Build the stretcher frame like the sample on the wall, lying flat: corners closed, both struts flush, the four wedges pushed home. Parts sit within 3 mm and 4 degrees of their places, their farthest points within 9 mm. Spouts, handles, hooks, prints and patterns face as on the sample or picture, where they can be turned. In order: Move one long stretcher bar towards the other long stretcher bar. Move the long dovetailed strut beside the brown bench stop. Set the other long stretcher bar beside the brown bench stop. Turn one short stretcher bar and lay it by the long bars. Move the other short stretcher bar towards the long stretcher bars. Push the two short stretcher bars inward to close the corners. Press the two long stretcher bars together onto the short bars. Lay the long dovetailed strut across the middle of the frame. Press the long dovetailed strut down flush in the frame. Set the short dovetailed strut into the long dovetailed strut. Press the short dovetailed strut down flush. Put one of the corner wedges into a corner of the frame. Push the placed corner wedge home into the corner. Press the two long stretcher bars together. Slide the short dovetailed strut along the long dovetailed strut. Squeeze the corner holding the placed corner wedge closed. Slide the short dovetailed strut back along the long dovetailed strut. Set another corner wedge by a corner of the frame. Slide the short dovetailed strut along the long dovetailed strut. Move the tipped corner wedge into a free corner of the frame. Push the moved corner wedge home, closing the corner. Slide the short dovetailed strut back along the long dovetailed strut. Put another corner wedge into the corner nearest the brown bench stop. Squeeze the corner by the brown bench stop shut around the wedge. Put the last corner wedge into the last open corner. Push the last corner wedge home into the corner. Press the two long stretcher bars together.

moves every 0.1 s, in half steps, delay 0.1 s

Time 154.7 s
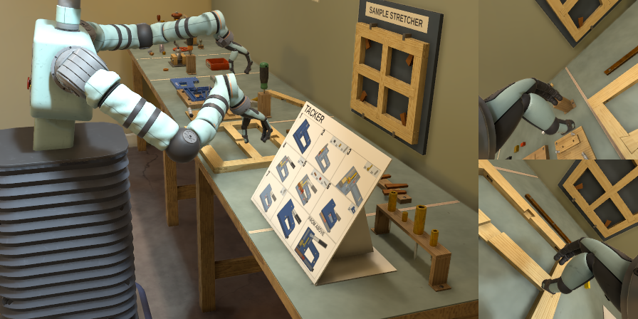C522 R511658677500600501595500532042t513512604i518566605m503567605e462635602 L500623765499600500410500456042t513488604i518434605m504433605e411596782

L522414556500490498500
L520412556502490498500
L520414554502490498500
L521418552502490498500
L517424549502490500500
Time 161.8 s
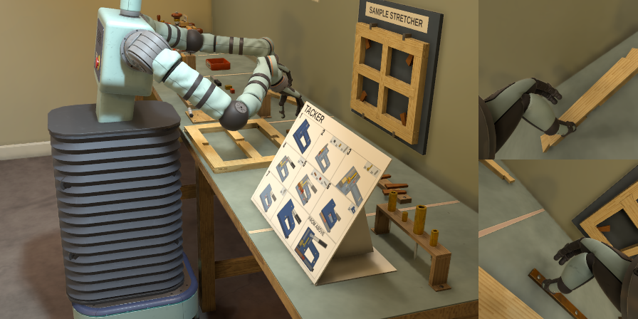C522 R544658739500600501595500532042t513512604i518566605m503567605e494635665 L544664852500600500418500443049t513491604i518430605m503430605e450611834

L496534497
L496526497
L496512497
hold
hold
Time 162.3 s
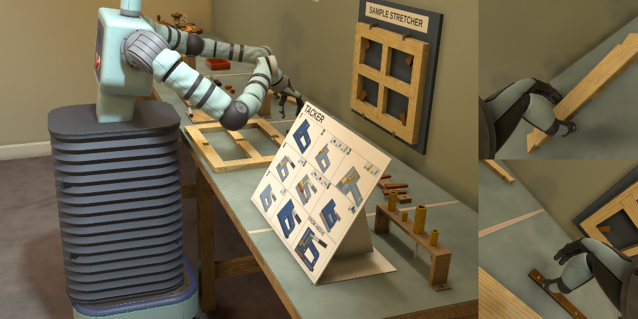C522 R544658739500600501595500532042t513512604i518566605m503567605e494635665 L544672852500600500418500443049t513491604i518430605m503430605e451615832

Lt500497500i500503500m500503500
Lt500494500i500505500m500505500
Lm500505500
L498496498t500495500i500505500m500505500
Lt500496500i500505500m500505500
Lt500496500i500505500m500505500
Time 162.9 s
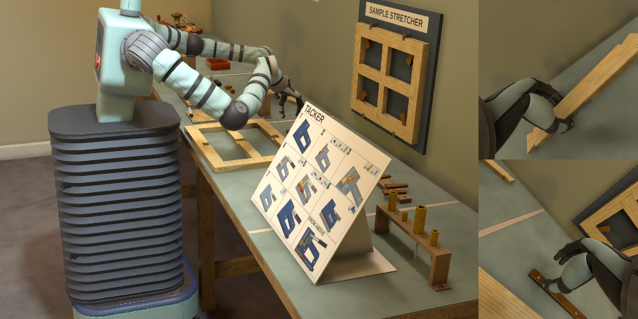C522 R544658739500600501595500532042t513512604i518566605m503567605e494635665 L544672852500600500418500443037t513485604i518436605m503436605e451615832

Li500505500m500505500
Lt500496500i500505500m500505500
Lt500501500i500505500m500503500
Lt500495499i499503499
Lt501483496i499509497m500504498
Lt502472491i499514495m500507497
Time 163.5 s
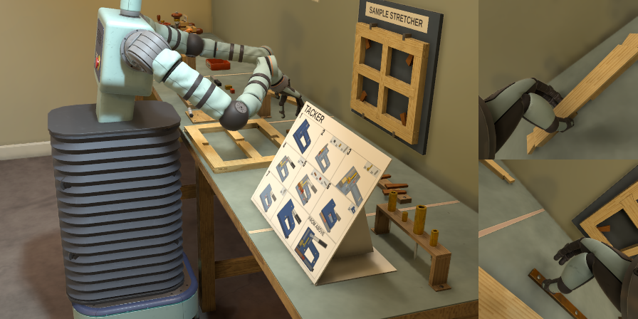C522 R544658739500600501595500532042t513512604i518566605m503567605e494635665 L544672852500600500418500443030t513484604i518442605m504442606e451615832

Lt503471490i499517495m500509497
Lt503471490i499518494m500510496
hold
Li500519494m501511496
hold
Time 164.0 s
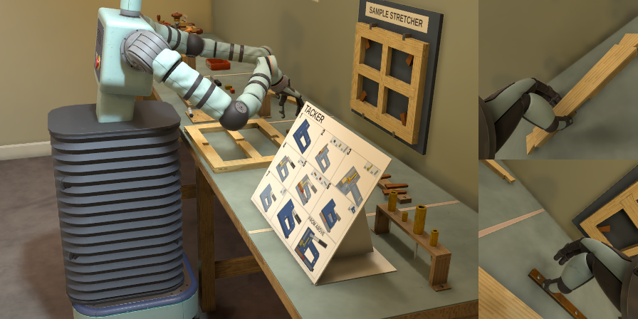C522 R544658739500600501595500532042t513512604i518566605m503567605e494635665 L544673852500600500418500443026t513481604i516442605m503442605e451615832

hold
hold
hold
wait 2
L496494497
L496484497
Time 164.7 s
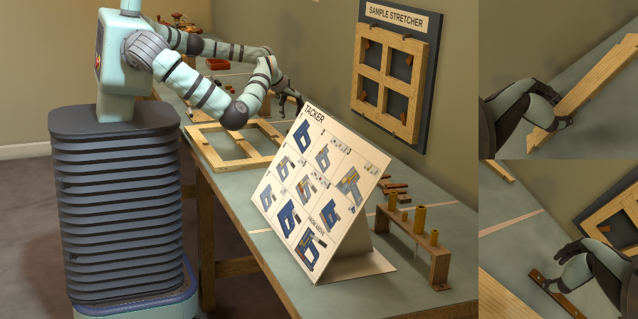C522 R544658739500600501595500532042t513512604i518566605m503567605e494635665 L544672852500600500418500443026t513481604i517442605m504442605e451615832

L496472497
L498458498
L498446500
L496446497
L496458497
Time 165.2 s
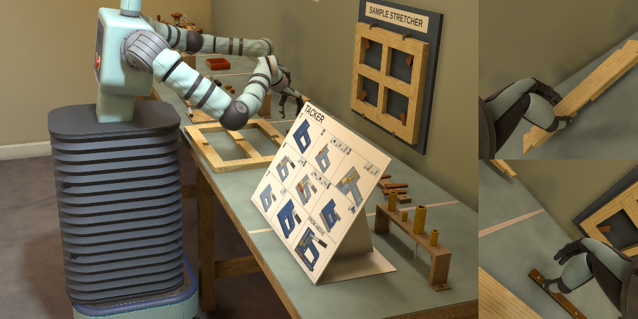C522 R544658739500600501595500532042t513512604i518566605m503567605e494635665 L544663852501600500418500443026t513481604i517442605m504442605e450612834

L498476500
L498490498
Lt501472490i500518494m500510497
hold
L496494497
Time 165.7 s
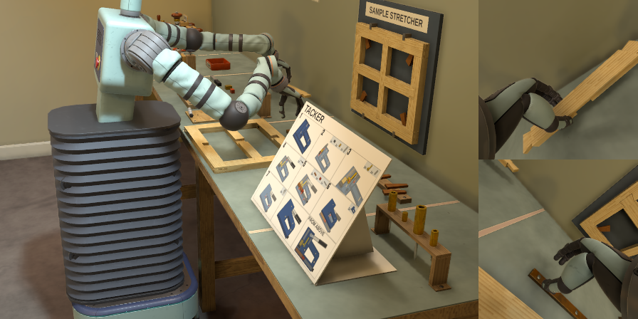C522 R544658739500600501595500532042t513512604i518566605m503567605e494635665 L544659852500600500418500443026t513481604i518442605m504442605e450610836

L496488497496500497500
L496480499491500495500
L496478499489500492500
L496480499491500493500
hold
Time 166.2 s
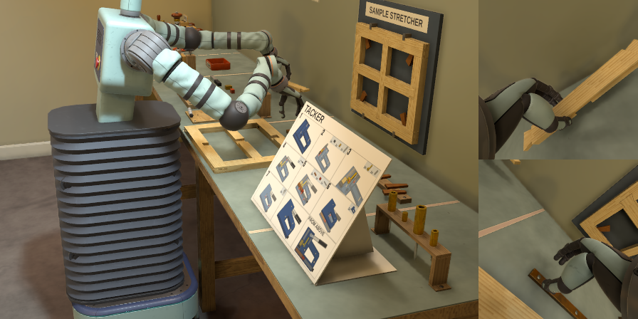C522 R544658739500600501595500532042t513512604i518566605m503567605e494635665 L544656852504600493418500443026t512481604i518442605m504441605e448610837

hold
Lt504472490
hold
L498492498
L496476497
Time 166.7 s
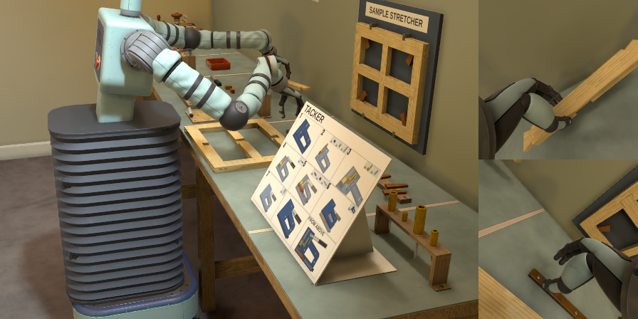C522 R544658739500600501595500532042t513512604i518566605m503567605e494635665 L544656852505600492418500443026t512481604i518442605m504442605e447610838

L496456497
L496432497e505468509
L498414498e507458507
L498402500e510456503
L498398498
